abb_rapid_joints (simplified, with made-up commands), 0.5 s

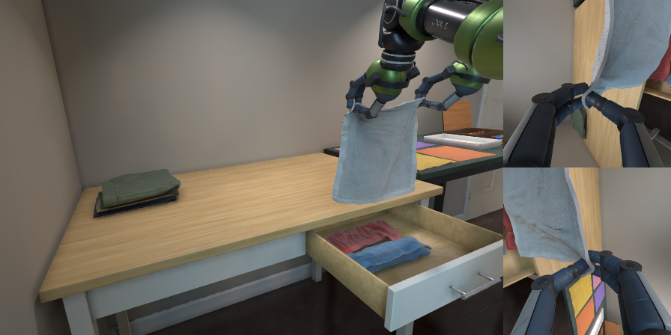R joints -22 -26 138 -2 -93 17, 419 -115 1137, 84 12 -52, 53 0 85, 0, tips 0 -5 142, 12 6 144, -12 7 145. L joints -23 -25 138 -2 -94 17, 421 116 1137, 84 -12 -52, -53 0 -85, 0, tips 0 5 141, 12 -7 144, -12 -7 144. Torso joints 833. Base. Camera -130 625 1184, 89 -37 -26, -39 -92 -5
T_ROB_R: MoveAbsJ [-22.5,-25.6,137.7,-1.6,-93.5,16.7], v10, fine, tool0;
T_ROB_R: g_MoveTo 0.0;
T_ROB_R: Set_thumb [0.0,-4.5,141.7];
T_ROB_R: Set_index [11.5,6.3,144.2];
T_ROB_R: Set_middle [-11.5,7.2,144.8];
T_ROB_L: MoveAbsJ [-22.5,-25.3,137.5,-2.1,-93.7,16.8], v10, fine, tool0;
T_ROB_L: g_MoveTo 0.0;
T_ROB_L: Set_thumb [0.0,5.3,141.3];
T_ROB_L: Set_index [11.5,-6.7,144.2];
T_ROB_L: Set_middle [-11.5,-6.9,144.0];
Set_torso [832.6];
Set_base [0.0,0.0,0.0];

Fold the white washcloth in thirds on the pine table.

T_ROB_R: MoveAbsJ [-22.5,-25.6,137.7,-1.6,-93.5,16.6], v10, fine, tool0;
T_ROB_R: Set_thumb [0.0,13.1,131.2];
T_ROB_R: Set_index [11.5,-8.1,137.1];
T_ROB_R: Set_middle [-11.5,-8.4,136.8];
T_ROB_L: Set_thumb [0.0,-11.3,132.0];
T_ROB_L: Set_index [11.5,7.5,137.0];
T_ROB_L: Set_middle [-11.5,7.1,137.4];
Set_base [0.1,0.1,0.0];
